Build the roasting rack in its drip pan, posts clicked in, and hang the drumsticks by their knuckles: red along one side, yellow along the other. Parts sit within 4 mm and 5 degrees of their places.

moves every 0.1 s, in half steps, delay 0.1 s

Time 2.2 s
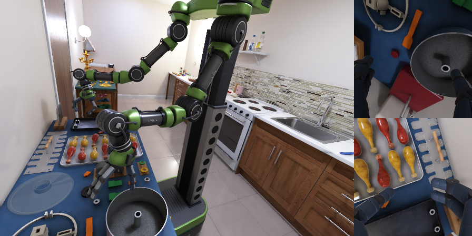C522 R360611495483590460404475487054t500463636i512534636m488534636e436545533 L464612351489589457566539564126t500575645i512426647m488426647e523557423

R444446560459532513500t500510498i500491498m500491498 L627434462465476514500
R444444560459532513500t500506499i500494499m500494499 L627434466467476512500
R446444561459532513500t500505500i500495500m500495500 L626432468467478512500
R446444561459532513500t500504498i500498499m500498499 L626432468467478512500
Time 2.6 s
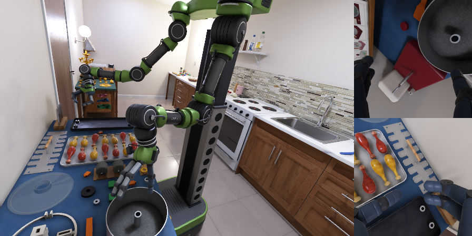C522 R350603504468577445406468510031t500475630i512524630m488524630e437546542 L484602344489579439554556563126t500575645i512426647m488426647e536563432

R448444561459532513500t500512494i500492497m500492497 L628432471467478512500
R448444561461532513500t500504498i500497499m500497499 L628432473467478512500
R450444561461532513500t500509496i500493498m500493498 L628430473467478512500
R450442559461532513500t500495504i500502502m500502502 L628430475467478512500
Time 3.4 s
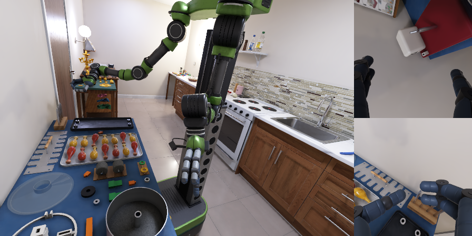C522 R332584522438543435422471555022t500480629i512519630m488519630e437546555 L524579334497552414531582548126t500575645i512426647m488426647e551566448

R452442559461532513500 L628428480467476512500
R452440559461532513500 L627428482465476512500
R454440557461534513500 L627430484465476512500
R454440557461534513500 L629430485465478510500
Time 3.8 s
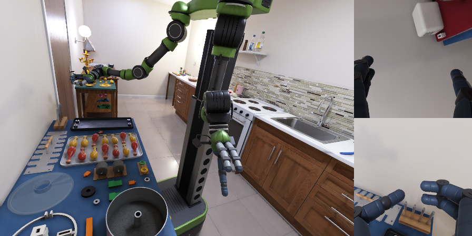C522 R323575532424525440435480573023t500479630i512519631m488519631e437545559 L544567330505536407521591536126t500575645i512426647m488426647e552566454

R458444553463532514500 L629430487465478510500
R461448547465528512500 L629430489465478510500
R469458540471524510500 L629432491465476510500
R476466530477518509500 L629434495465476512500
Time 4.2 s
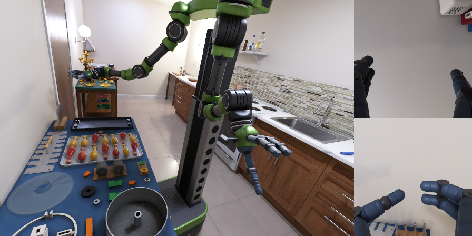C522 R315566540413508451450493586023t500479630i512520631m488519631e437544561 L564556328515518403512597520126t500575645i512426647m488426647e552566456

R487478519486512505500 L623438496465478510500
L612444500467480510500
L592454502474484506500
L572464503480488505500
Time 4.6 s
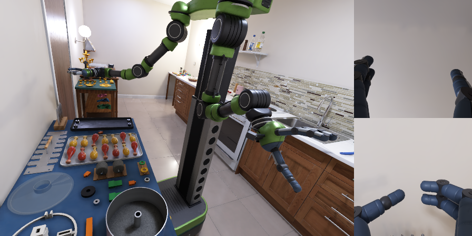C522 R312561544410500457457500590023t500479630i512519631m488519631e436544562 L584545327526501403505600502126t500575645i512426647m488426647e551566455

L544478503486492503500
L524490502
hold
hold
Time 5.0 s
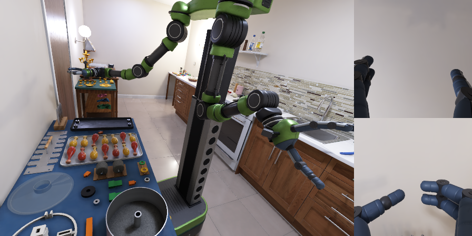C522 R312561545409500458458500591023t500479630i512519631m488519631e436544562 L593541327531493405502600493126t500575645i512426647m488426647e551566454

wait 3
R504496500 L504500498
R506496500 L506500498
R506496500
hold
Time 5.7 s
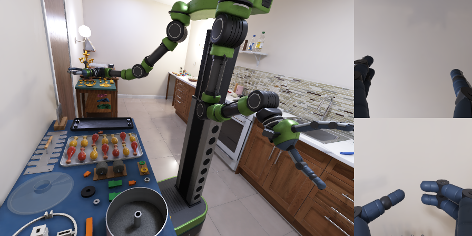C522 R312561544409500458458500591023t500479630i512519631m488519631e437544562 L593540327531492405502600493126t500575645i512426647m488426647e551566454

hold
hold
B499497502
B496487509
B491473519
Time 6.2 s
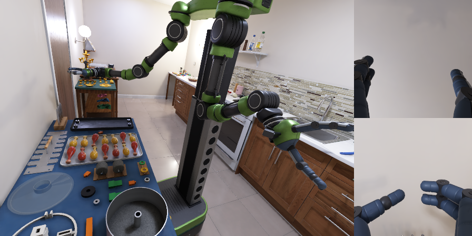C522 R312561544409500458458500591023t500479630i512520631m488519631e437544562 L594541328532492405502600493126t500575645i512426647m488426647e551566454

B486460529
B483451534
B482446537
B483448536
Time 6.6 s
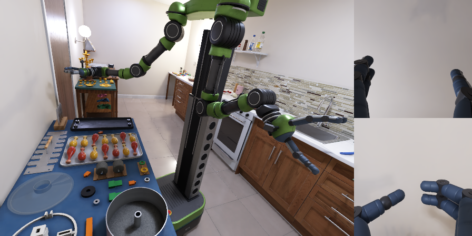C522 R307561542413500451451500587023t500479630i512519631m488519631e430544570 L604541347539493408503600493126t500575645i512426647m488426647e551566471

B486455532
R503498488 B490468523
B494483513
hold
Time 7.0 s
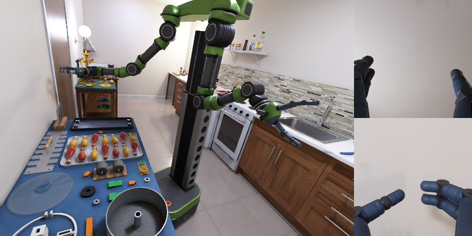C522 R299561542418500443443501582023t500479630i512520631m488519631e419544578 L612539376547492412504600493126t500575645i512426647m488426647e550566491

hold
hold
hold
hold
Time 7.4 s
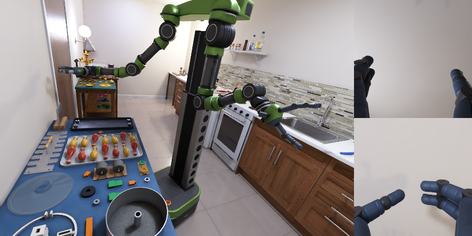C522 R300561538418500442442500582023t500479630i512519631m488519631e419545578 L615541374548493412503600494126t500575645i512426647m488426647e550566492

hold
hold
hold
hold
